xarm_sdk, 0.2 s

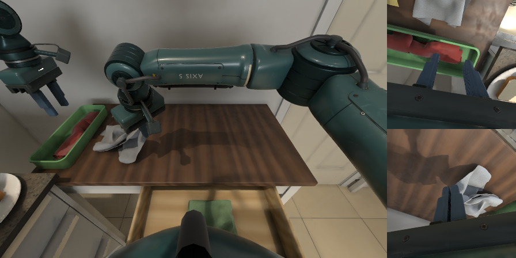R 433 134 981, 25 10 -96, -71 69 -11, 2. L 481 390 1035, 1 0 -100, -100 0 -1, 39. Base. Head 0 42. Camera 113 0 1280, 74 0 -67, 0 -100 0
right.set_servo_cartesian([432.9, 134.5, 981.4, -173.4, 14.5, -132.6])
right.set_gripper_position(13)
left.set_servo_cartesian([481.0, 389.8, 1035.0, -179.3, 0.1, -89.9])
left.set_gripper_position(303)
base.move(0.0, 0.0, 0.0)
head.move(0.0, 41.9)

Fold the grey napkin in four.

right.set_servo_cartesian([445.4, 104.0, 1002.5, -172.4, 10.1, -125.9])
right.set_gripper_position(22)
left.set_servo_cartesian([481.0, 389.8, 1035.1, -179.3, 0.1, -89.9])
